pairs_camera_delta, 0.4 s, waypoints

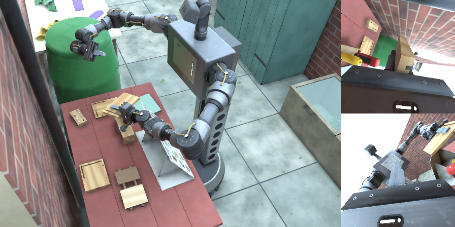R -373 -327 1794, 80 27 -54, -28 96 6, 0. L -290 -24 1668, -80 -26 54, -18 -75 -63, 15. Base. Camera 1576, 4 -66 -75

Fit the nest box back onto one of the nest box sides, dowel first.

R: position x=-1 y=-3 z=+3 rotation rx=-0.2 ry=+0.0 rz=+0.7 grip=+1 | L: position x=-1 y=-3 z=+1 rotation rx=-0.1 ry=+0.0 rz=-0.1 grip=-15 | base forward=+0 left=+0 turn_left=-11.3
